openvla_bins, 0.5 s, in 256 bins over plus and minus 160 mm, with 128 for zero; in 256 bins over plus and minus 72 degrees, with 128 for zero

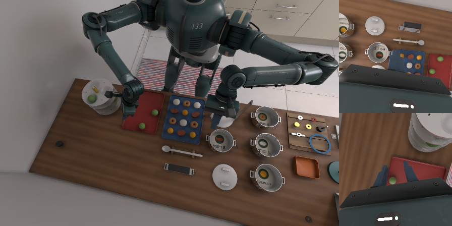R -226 0 755, -43 44 79, -22 -90 38, 43. L 175 49 607, -10 77 63, -95 -27 17, 0. Base. Camera 833, -6 -37 -93

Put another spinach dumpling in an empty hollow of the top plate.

175 163 164 126 117 101 99 128 128 128 128 128 128 1 128 128 128
